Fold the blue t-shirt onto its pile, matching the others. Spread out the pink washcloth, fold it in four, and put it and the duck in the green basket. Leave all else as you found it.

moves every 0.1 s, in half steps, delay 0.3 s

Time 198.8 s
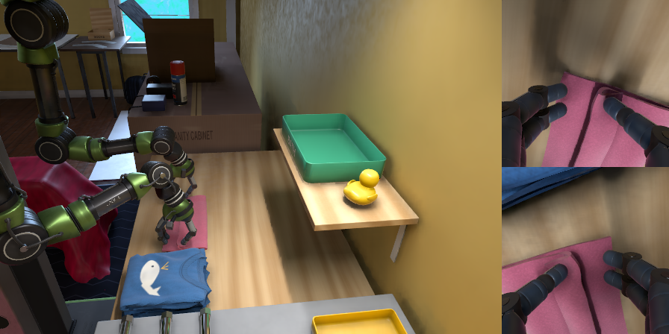C531 R446683449483599498401483504037t500473645i512527647m488527646e375630393 L438683507483598497593517533038t500528645i512473647m488473647e345629498

R512478514502492500500t500504500i500495500m500496500 L516478490500508500500t500495499i500504499m500505499
R519480521502490500500t500503500i500498500m500498500 L522480485498508500500t500487496i500510497m500510497
R525484526502488498500t500514495i500490497m500490497 L531484482498510498500t500496500i500504500m500504500
R526492528502488498500t500504500i500495500m500496500 L533490481498510498500t500498501i500502501m500503501
R528498530502488498500t500503501m500497501 L533498481498510498500t500501503i500501502m500501502
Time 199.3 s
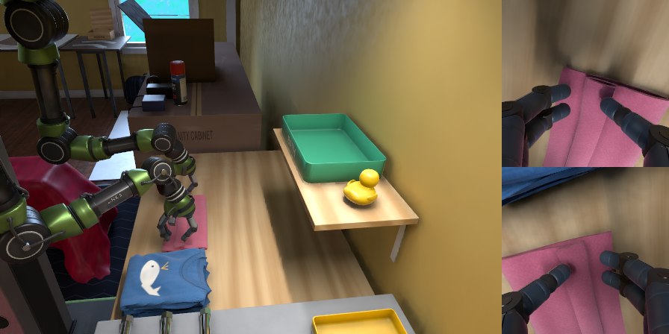C531 R448680451483599498401483500030t500476645i512523647m488524646e376630393 L439680506483599498594517530029t500523645i512477646m488478646e346629498

R526506528502490500500t500499503i500498502m500499502 L533504481498510500500t500498501i500503501m500503500
R524512528502490500500t500501501m500497501 L531512482498510500500t500499500i500501500m500501500
R523518524502490498500t500504499i500497499m500497499 L529518484498510498500t500493497i500506498m500507498
R516522518502492498500t500510496i500492497m500492497 L520522487t500499500i500502500m500501500
R510522512t500500501i500499500m500498500 L514520490t500495499i500504499m500504499
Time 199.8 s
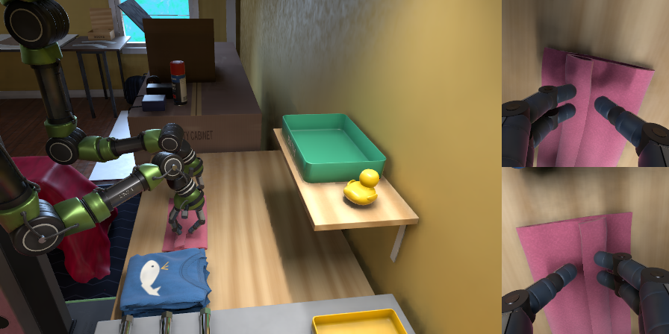C531 R454680457484599498402483491018t500483645i512517647m488518647e382629399 L447679502483599498596517522018t500518645i512483646m488483647e353630499

R503516505t500497501 L507516495t500491497i500507498m500507498
R500510502t500495502 L503512496t500502501i500499501m500499501
R498506500 L498506498500500500500t500504502
Li500496502
hold
